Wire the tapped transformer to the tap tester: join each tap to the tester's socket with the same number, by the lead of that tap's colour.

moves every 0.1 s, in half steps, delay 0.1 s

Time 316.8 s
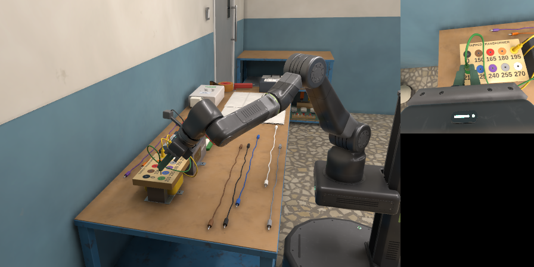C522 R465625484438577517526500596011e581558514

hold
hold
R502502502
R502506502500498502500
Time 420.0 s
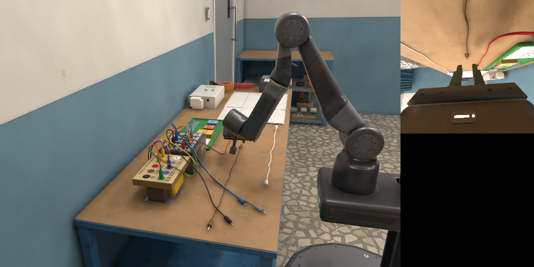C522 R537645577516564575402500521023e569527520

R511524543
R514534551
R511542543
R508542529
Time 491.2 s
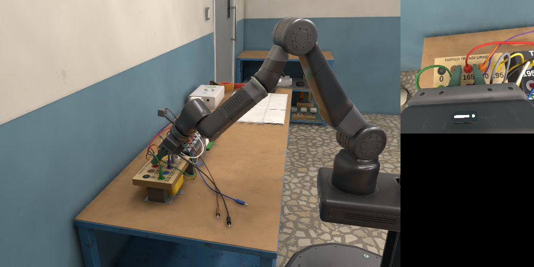C522 R457630505437576514525503597026e566530499

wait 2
R510488499
R522474495
R539454493
R555442491500502498500
R569442490495504491500
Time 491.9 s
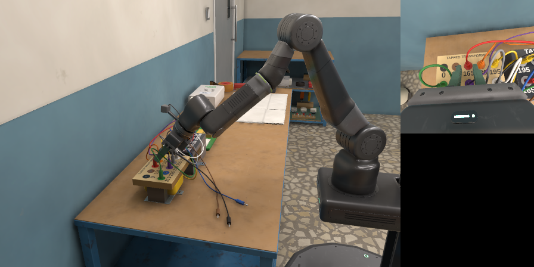C522 R460627505437576514525503597026e571526499

R577454489490504481497
R578474493484508468500
R578490493479510456500
R575500489476510451500
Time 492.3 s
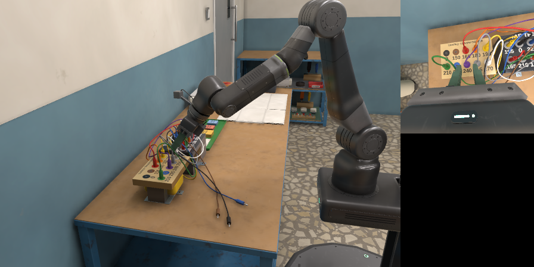C522 R477616502448585511529506595026e585518499

R573506487476512449500
R571512489474512449500
R571516489474512449500
R567520490473512447500
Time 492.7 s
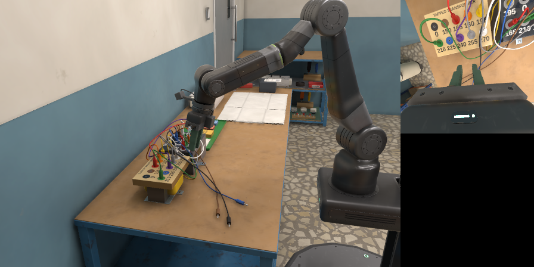C522 R493617500482598497540511591023e586518502

R565524490473512447500
R561530491474512449500
R557534489474512449500
R551538488474512449500
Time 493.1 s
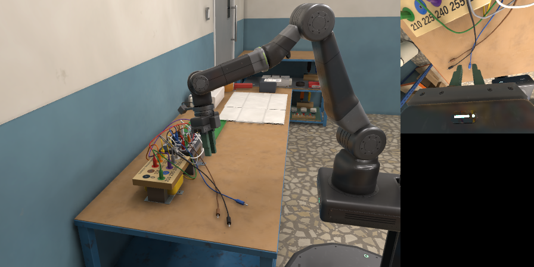C522 R506622497518596477552510585023e578522504

R545540487476512449500
R537546486476510451500
R528552484479510456500
R518556482484508470500
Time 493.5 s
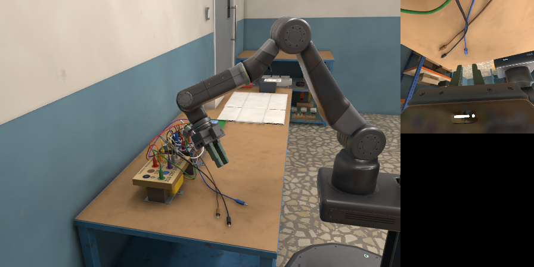C522 R516631494548577458562504579023e563531507

R510554483490504481500
R505544487495502491500
R499528492
R500512496
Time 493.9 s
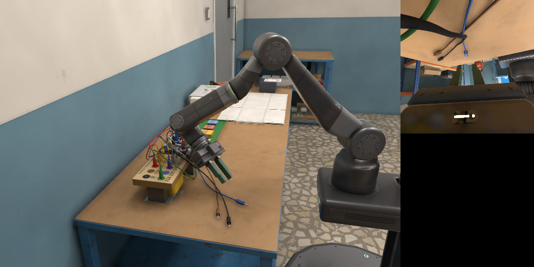C522 R518643490558564450565500576023e552541508

hold
hold
hold
R511504491
R524512481
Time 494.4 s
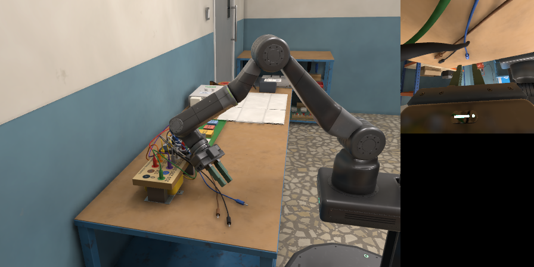C522 R518644490558564450565500576023e551542508

R535524472
R538534467
R533542472
R524542481
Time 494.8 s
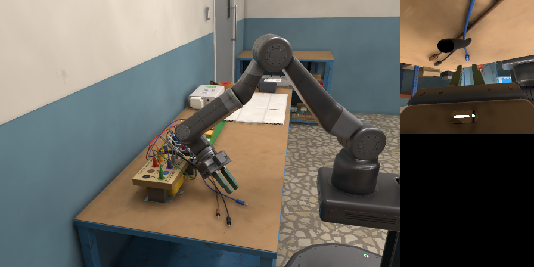C522 R524649484558564450565500576023e552542504

R513532490500498500500
R506520497
R502510500
hold
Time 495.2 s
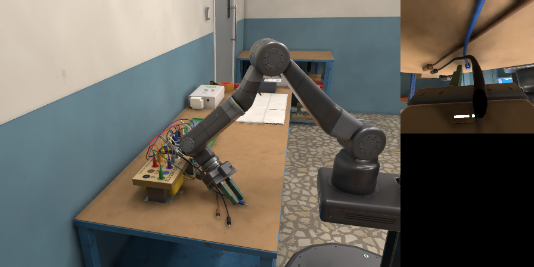C522 R527657481559564451564500576023e549545502

R502502500500500500477
hold
hold
hold
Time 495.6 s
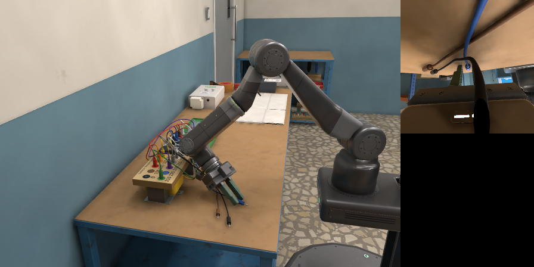C522 R527657481559564450564500576011e549545502

hold
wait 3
R506488501502500504500
R508468503505500507500
R507442507510496519500
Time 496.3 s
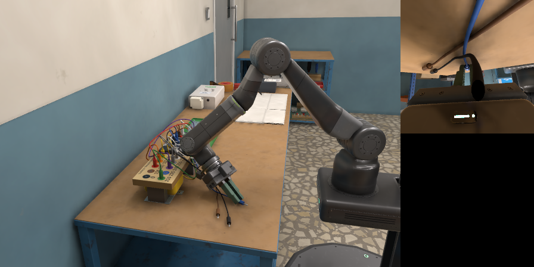C522 R528655481558565451564500576011e550544502

R499424510516492528500
R489418511521488540500
R477422513524486545500
R463424514526486549500
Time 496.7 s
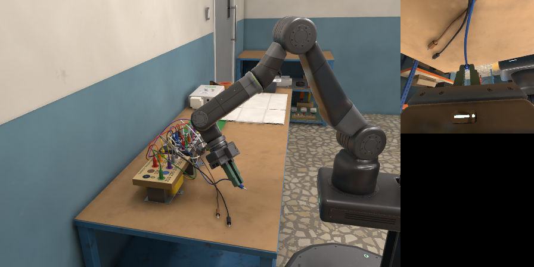C522 R526639483543583464559505581011e567529501

R452428516526488549500
R443432515526488549500
R435436514526486549500
R427440515526486549500
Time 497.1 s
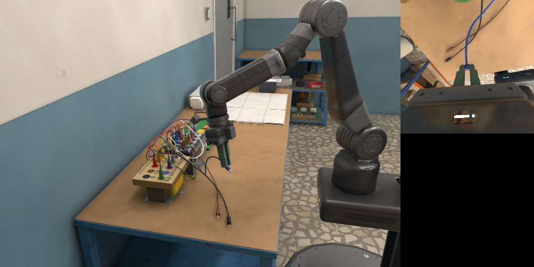C522 R515624487512598485548508587011e585518499

R423444515526488551500
R417452516526488551500
R411458517526488551500
R407470515526488549500
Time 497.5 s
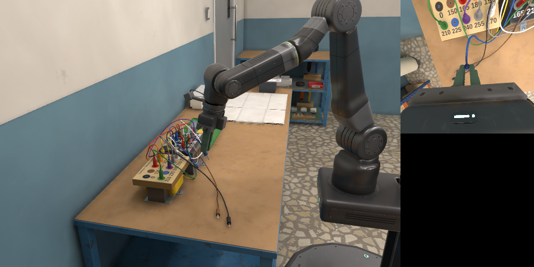C522 R497613490476597503536506593011e593515498

R407482513526486549500
R409504511523488544500
R415524510518492534500
R432546508511494521500
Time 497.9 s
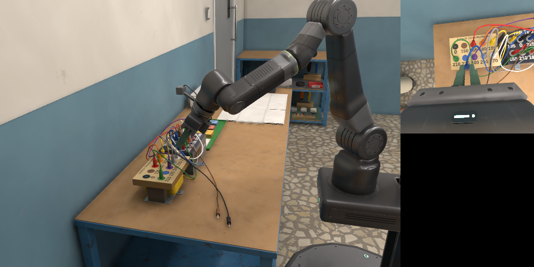C522 R477611492445582516527499596011e590517496

R452558506505496511500
R472556505
R487546506
R497530504
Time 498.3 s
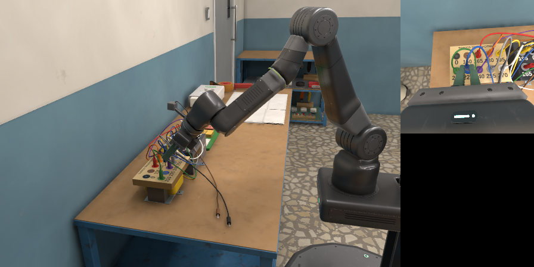C522 R468622493439577518525497597011e578523494

R502516502
hold
R502500502
hold
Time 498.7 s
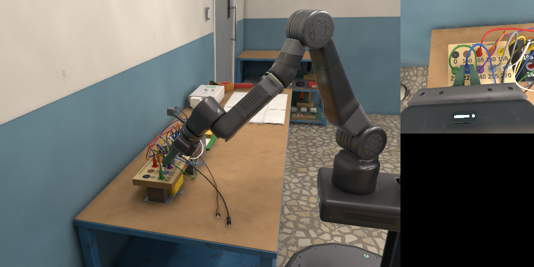C522 R467625493439577518525497597011e575525493

hold
R504502502
R504506502
R502510502
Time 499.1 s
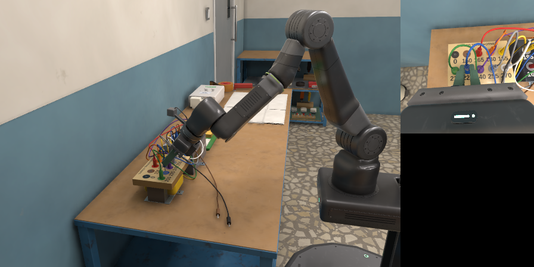C522 R468626493439577518525497597011e575525493

R502510502
R502514502
R502518502
R502522502
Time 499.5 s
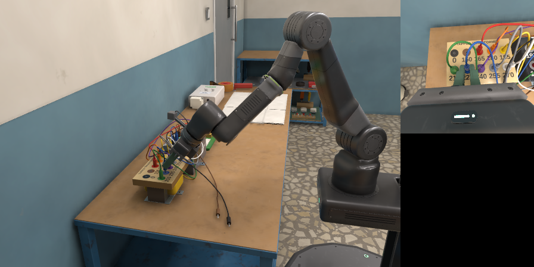C522 R468629493439577518525497597011e573526493

R502522502
R502524502
R502526502
R502526502
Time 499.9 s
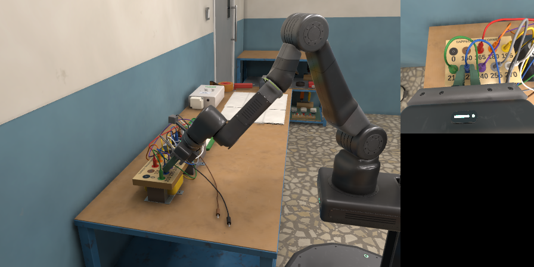C522 R468631493437576518525498597011e571527493

R502522502
R502510502500500496500
R502496502
R502494502
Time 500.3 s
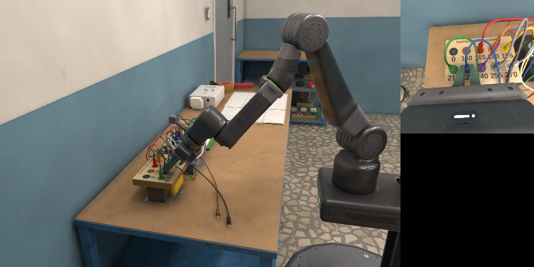C522 R468631493437576518525498597011e571527494

R502492502
hold
hold
R502498502
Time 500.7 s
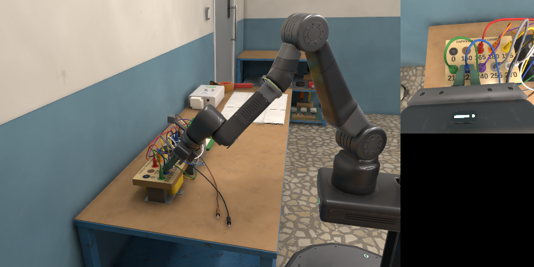C522 R467631493439577518525498597011e572527493

hold
hold
hold
R502498502500500500515
hold
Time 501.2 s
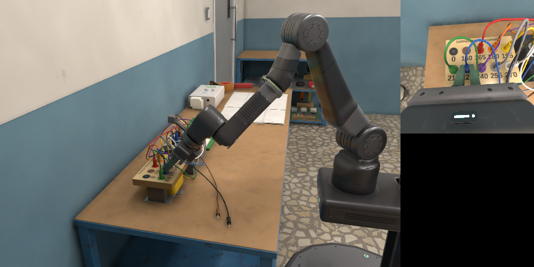C522 R467631493438577518525498597011e572527493

hold
hold
hold
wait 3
R512484499
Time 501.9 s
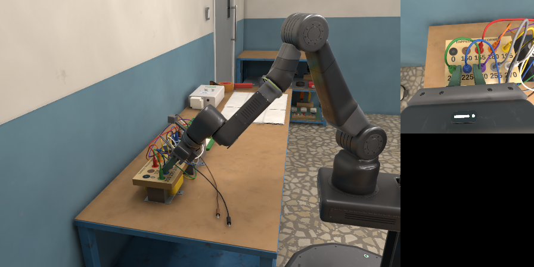C522 R467631493438577518525498597026e571527493

R524468495
R539450489
R551442486498502498500
R561442485493506495500
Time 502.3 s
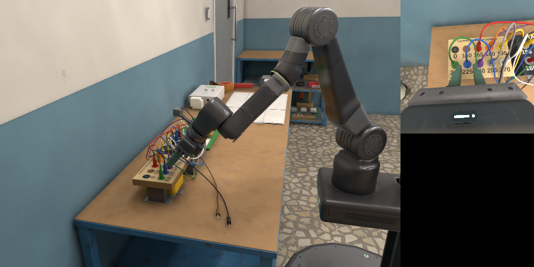C522 R473624492438577518525498597026e578523494

R563452486486512488497
R561474487475520479500
R557492485466524472500
R551506486464528468500
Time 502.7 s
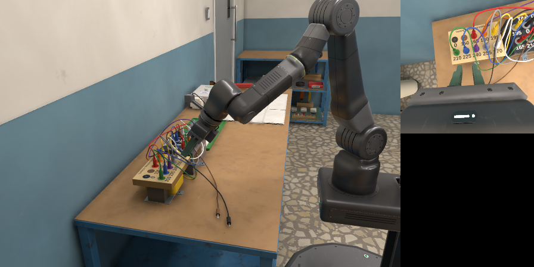C522 R486616488449585513536508593023e591516495

R549512486462528466500
R546518484460528467500
R544520485460530467500
R541524487462530466500
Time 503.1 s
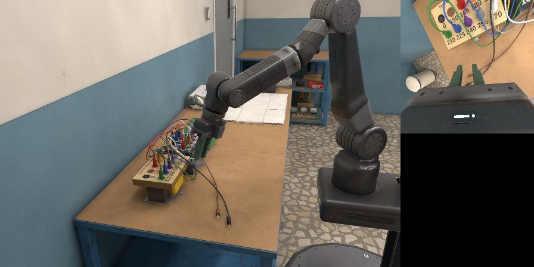C522 R496619485472596495558522579023e592515497

R539526487462528466500
R537528486462528466500
R534528484462530466500
R530528484460530467500
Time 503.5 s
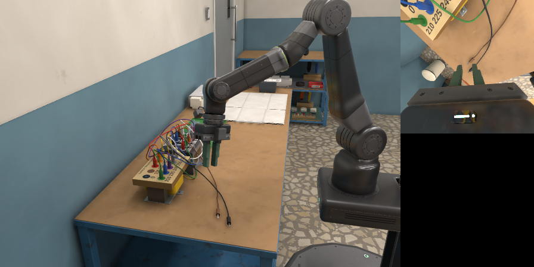C522 R504625481492595471579524557023e588517500

R530530484460528467500
R528528482462528468500
R524528483462528468500
R522530481462528468500
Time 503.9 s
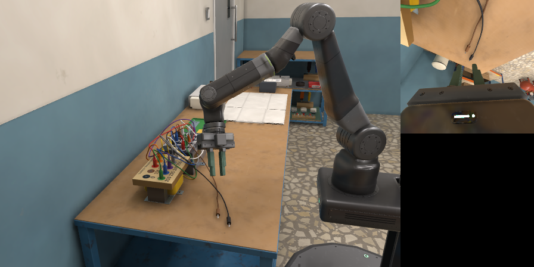C522 R510631477505583445593516532023e580520504

R520536479464526470500
R519540478473520477500
R515542478482514484500
R512536482489508491500
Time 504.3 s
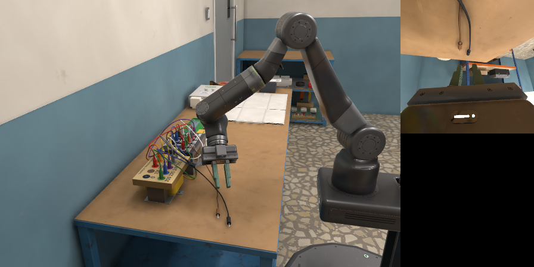C522 R514639473508567426599502513023e569527508

R509526489
R505512495
hold
hold
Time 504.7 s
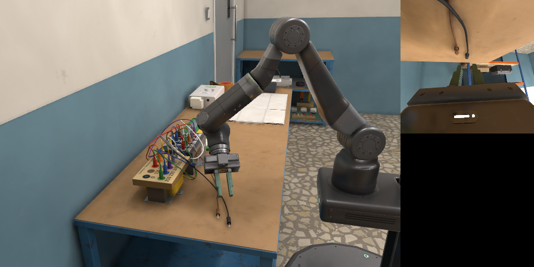C522 R515644471508564424599500511023e565530508

hold
R503502490500502500503
R503508477500504500500
R506516463500506500500
R507522455500506502500
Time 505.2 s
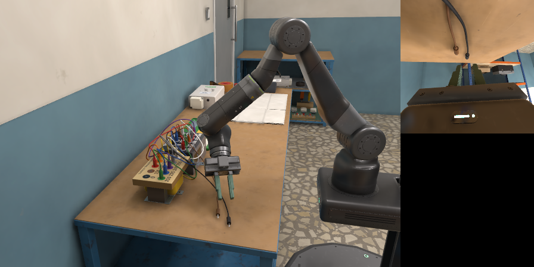C522 R515646467507564423600500509026e565530507

R507528459500506502500
R506532465500504500500
R505534477
R504532485
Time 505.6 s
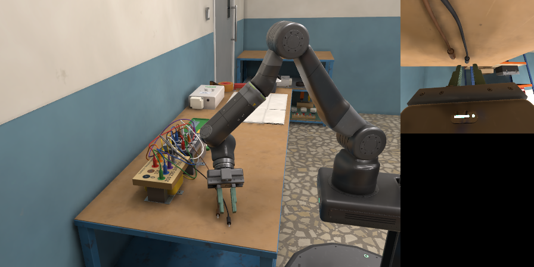C522 R516652459504564423600500505026e562532502

R503522494
R502512498
R502504502
R502502502500502500474
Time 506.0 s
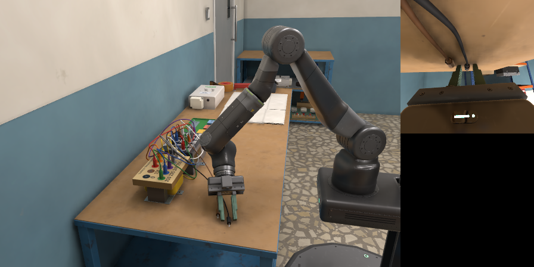C522 R517657457504564423600500505026e559536501

hold
hold
hold
hold
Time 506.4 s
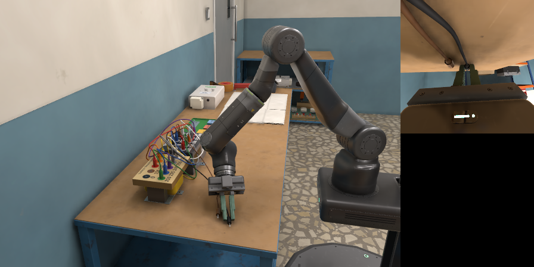C522 R517657457503564423600500504011e559536501

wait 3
R500484500502498502500
R496462500506496503500
R492432503513490510500
R489412507520484518500
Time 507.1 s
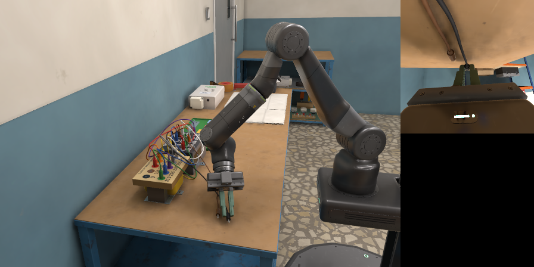C522 R516651458504566425600502507011e562533500

R481404510529478523500
R475406513536474528500
R470410516538470530500
R466412518538470532500
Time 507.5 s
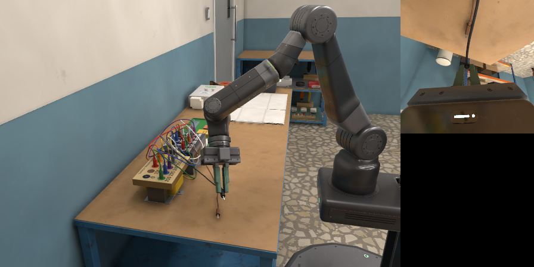C522 R511631460502582443595516526011e578522498

R458414523538470532500
R453416526538470532500
R447420529540470529500
R441426529540472529500
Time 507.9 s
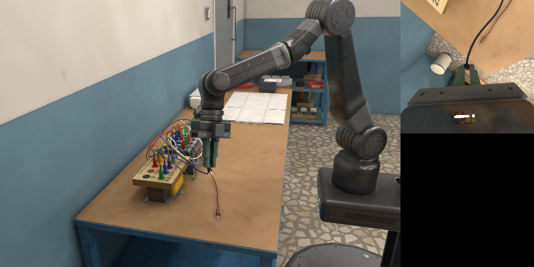C522 R501613465492594468581525553011e589517496

R433432532538472532500
R426438537538470532500
R418448540538470532500
R413462543538470532500
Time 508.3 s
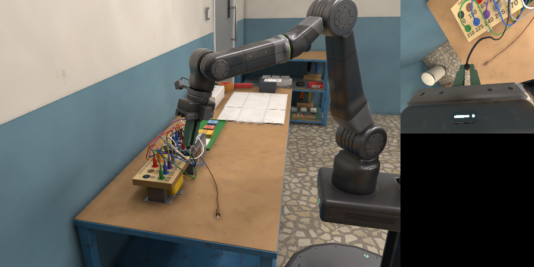C522 R486599472474596492561523576011e589517494

R409482545540470531500
R411502545540472531500
R416528540536472532500
R424550537534474528500
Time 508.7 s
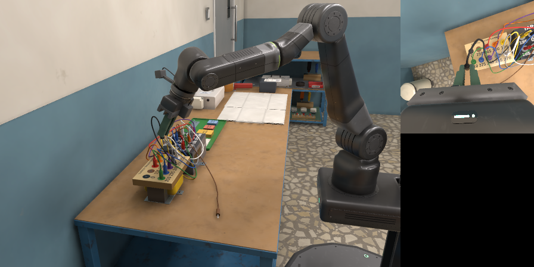C522 R466596481453587511539509592011e582521492

R441570531527480521500
R456584523516486514500
R474586515507492509500
R487580510
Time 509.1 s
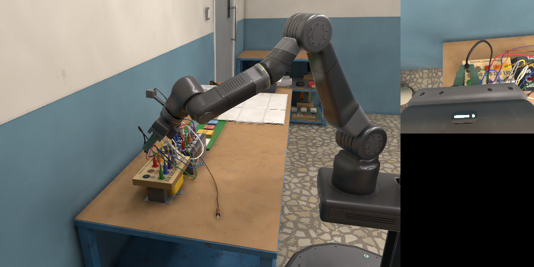C522 R454612487439578518526498597011e573527490

R497562506
R500546504
R502528504
R502516502
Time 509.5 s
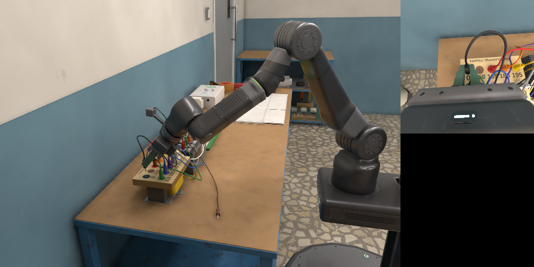C522 R453624488439577518525498597011e566531489

R502506502
hold
hold
R502500502
R502506502
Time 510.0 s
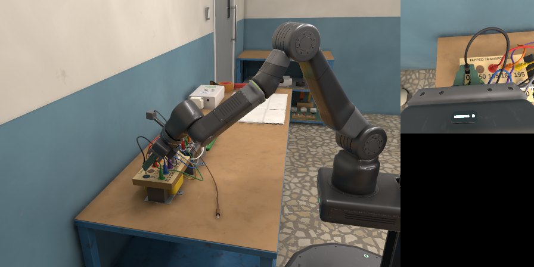C522 R453626488439577518525498597011e565532489

R502510502
R502512500
R504514500
R504518502
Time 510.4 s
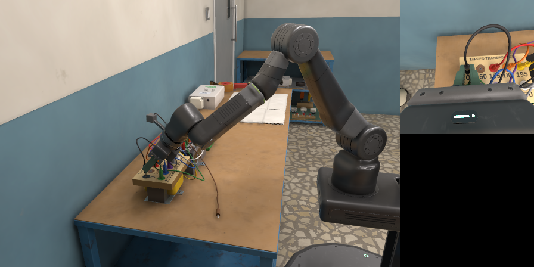C522 R452628488439577518525498597011e564533489

R502522502
R502524502
R502526502500500500500
R502530502
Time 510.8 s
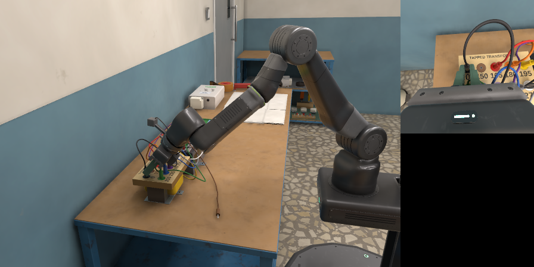C522 R453631488438576518525498597011e563534489

hold
R502522502
R502510502
R502496502
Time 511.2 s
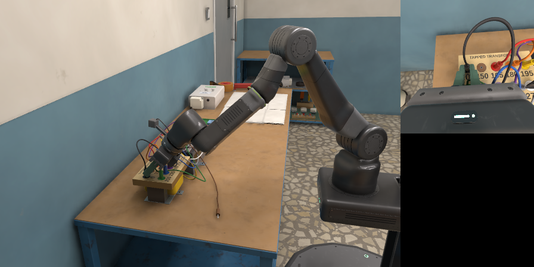C522 R453632488437575518525498597011e562535489

R502492502
hold
hold
R504496502
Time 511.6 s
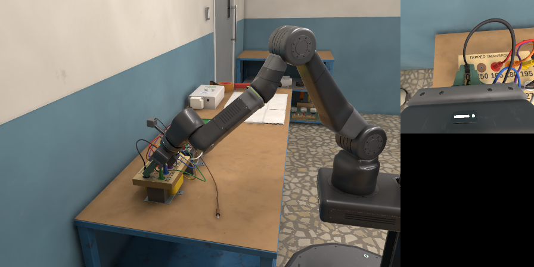C522 R452632488439577518525498597011e563535489

hold
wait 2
R504496502500500500515
hold
hold
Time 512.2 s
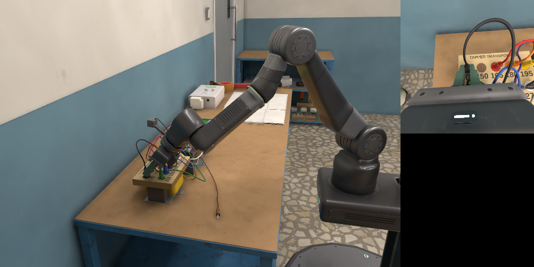C522 R452632488438577518525498597011e563534489

hold
hold
hold
hold
R510486499
